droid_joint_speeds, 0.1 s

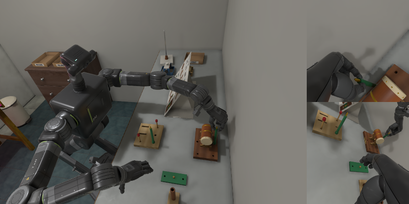R joints 94 69 -71 102 114 -76 -37, 459 -282 173, 0 0 -100, 34 94 0, 96, tips 15 -20 119, 21 114 119, 4 115 121, -13 115 117, -28 112 97. L joints 96 11 -71 43 60 -68 25, 741 105 145, 0 1 -100, -99 11 0, 2, tips 16 -34 124, 17 -56 126, 7 -45 62, -10 -43 56, -22 -42 51. Torso joints 212. Base. Camera 758 -578 925, -35 67 -66, 92 37 -12

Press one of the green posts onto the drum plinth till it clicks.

[0.00, 0.00, 0.00, 0.00, 0.00, 0.00, 0.00, 0.00, 0.000, 0.000, 0.000, 0.000, 0.000, 0.000, 0.000, 0.000, 0.000, 0.000, 0.000, 0.000, 0.000, 0.000, 0.000, 0.00, 0.00, 0.00, 0.00, 0.00, 0.00, 0.00, 0.96, -0.002, 0.035, 0.006, 0.003, -0.035, 0.008, 0.000, 0.000, 0.000, 0.000, 0.000, 0.000, 0.000, 0.000, 0.000, 0.000, 0.000, 0.000, 0.00]
